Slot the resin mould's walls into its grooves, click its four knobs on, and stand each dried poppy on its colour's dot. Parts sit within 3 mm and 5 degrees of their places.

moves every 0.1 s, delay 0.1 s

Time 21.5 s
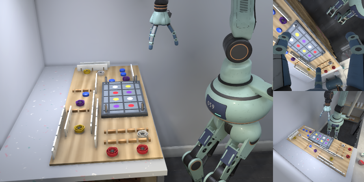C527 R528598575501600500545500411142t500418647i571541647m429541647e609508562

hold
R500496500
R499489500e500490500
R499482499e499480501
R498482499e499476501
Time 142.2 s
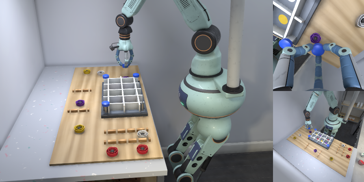C527 R486644617500600500480500598029t500476646i519511646m481511646e536514591

R512500448499494499500
R512500448499494499500
R512500448499495500500
R512500447499495500500
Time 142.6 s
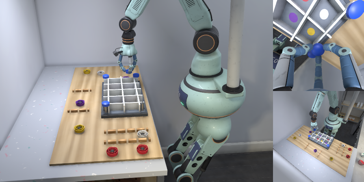C527 R491644594501600500472500596029t500476646i519511646m481511646e540510581

R512500448499495500500
R512500448499494500500
R512500448499494500500
R512500448500495500500
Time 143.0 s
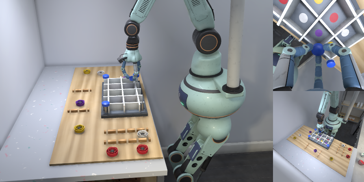C527 R498644569500600501463500593029t500476646i519511646m481511646e545508573

R512500448499495500500
R512500446499494500500
R512501448499494499500
R512501447499495499500
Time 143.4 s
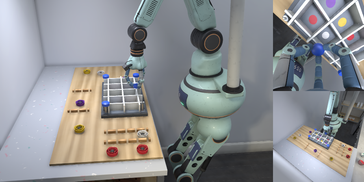C527 R503644546501600501455499589029t500476646i519511646m481511646e546508565

R511501449499495500500
R510502453499495500500
R508505465499496500500
R504508478
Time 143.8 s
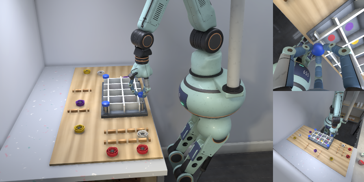C527 R507645530500600501450499587029t500476646i519511646m481511646e546509557

R501506490
R500502497
hold
hold
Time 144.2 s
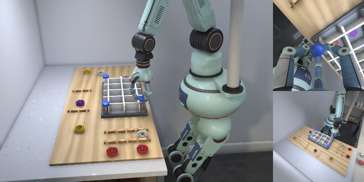C527 R507646527500600501450500586029t500476646i519511646m481511646e545510555

R499503501
R499506501500500499500
R499506500
R500506500
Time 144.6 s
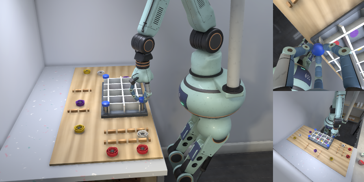C527 R507648527501600500450500587029t500476646i519511646m481511646e543511554

R500506500
R500506500
R500504500
hold
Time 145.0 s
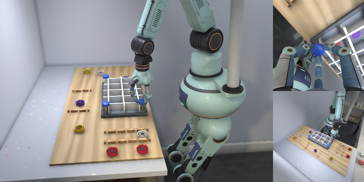C527 R507650527501600500450500586029t500476646i519511646m481511646e542512553

hold
Rt500509496i488492494m511492494
Rt500503499i496497498m504497498
Rt500499500i501501500m499501500
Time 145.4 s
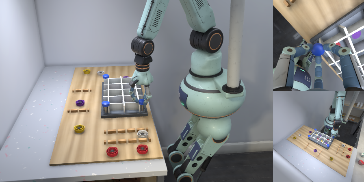C527 R507650527501600500450500586030t500475646i519511646m480511646e542512553

Rt500497500i503502500m498502500
Rt500496500i503502500m497502500
hold
Rt500499500i504502500m497502500
